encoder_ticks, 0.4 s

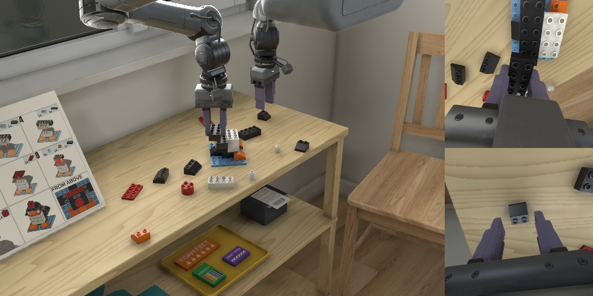R joints 59 47 -96 96 -62 -23 125, 400 -259 57, 0 1 -100, -15 99 0, 46. L joints 71 17 -110 108 -71 -24 129, 307 53 104, -1 1 -100, -77 -64 0, 30. Torso joints 498. Base. Camera -604 937 719, 63 -62 -47, -72 -70 -3
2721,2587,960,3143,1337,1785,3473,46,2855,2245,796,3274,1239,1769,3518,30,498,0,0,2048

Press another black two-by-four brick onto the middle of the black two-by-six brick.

2721,2587,960,3143,1337,1785,3473,46,2839,2168,820,3156,1236,1799,3577,0,497,0,0,2048
